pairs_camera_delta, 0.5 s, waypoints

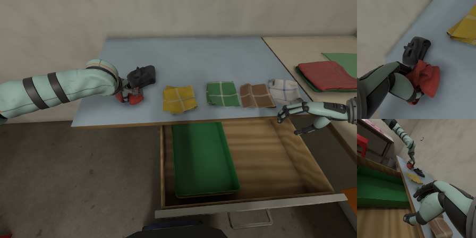R 319 19 419, -34 53 78, -78 -62 9, 44, tips 12 11 105, 18 67 105, 4 68 105. L -197 -81 571, -3 57 82, 8 82 -57, 15, tips 14 -30 102, 18 -57 104, 3 -58 104. Base. Head -5 38. Camera 565, 2 -57 -82

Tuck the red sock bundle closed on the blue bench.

R: position x=+0 y=+0 z=+0 grip=-1 thumb thumb_x=+0 thumb_y=+1 thumb_z=+0 index index_x=+0 index_y=+0 index_z=+0 middle middle_x=+0 middle_y=+0 middle_z=+0 | L: position x=+0 y=-10 z=-18 grip=-15 thumb thumb_x=+0 thumb_y=-4 thumb_z=-1 index index_x=+0 index_y=+3 index_z=+0 middle middle_x=+0 middle_y=+3 middle_z=+0 | base forward=-1 left=+1 turn_left=+0.0
